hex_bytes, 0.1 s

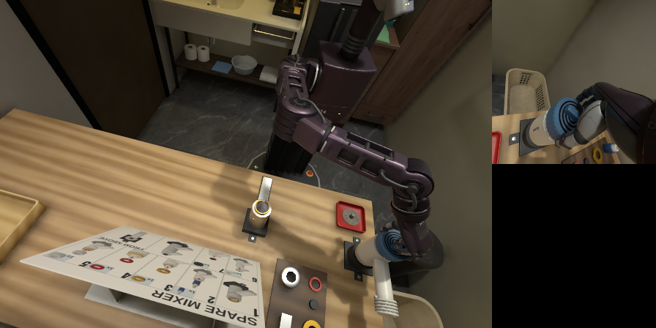R 414 509 139, 0 100 0, 54 0 -84, 44, tips 13 1 105, 13 77 106, 5 38 53, -9 35 47, -18 35 43. Base. Camera 693, 8 82 56, 100 -10 0

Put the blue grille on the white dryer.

7F97FE819800800800A35800800800800800800800800800800800800800800800800800800
